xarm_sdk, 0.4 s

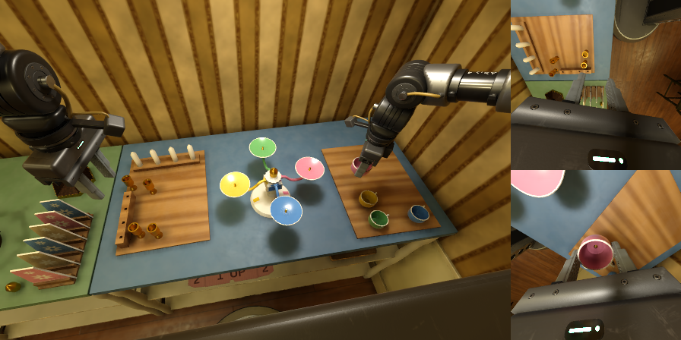R 512 -409 952, 1 0 -100, 80 -60 1, 57. L 411 233 1163, 0 0 -100, -97 24 0, 38. Base. Camera 123 -12 1534, 59 -9 -80, -16 -99 0
right.set_servo_cartesian([512.2, -408.7, 951.7, 179.5, -0.1, 53.1])
right.set_gripper_position(438)
left.set_servo_cartesian([411.0, 233.2, 1162.8, 180.0, 0.0, -103.8])
left.set_gripper_position(295)
base.move(0.0, 0.0, 0.0)

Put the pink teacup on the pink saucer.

right.set_servo_cartesian([531.3, -313.7, 966.3, 180.0, -0.5, 54.6])
right.set_gripper_position(361)
left.set_servo_cartesian([411.1, 233.7, 1162.7, 180.0, 0.0, -103.8])
